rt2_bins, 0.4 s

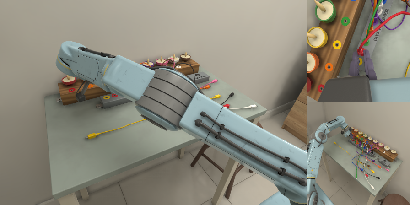R 703 277 869, 33 -55 -77, -86 -51 0, 11. Base. Camera 91 419 1244, 71 -38 -60, -45 -89 2

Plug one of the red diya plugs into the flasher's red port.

0 127 129 118 126 128 126 255 128 128 128
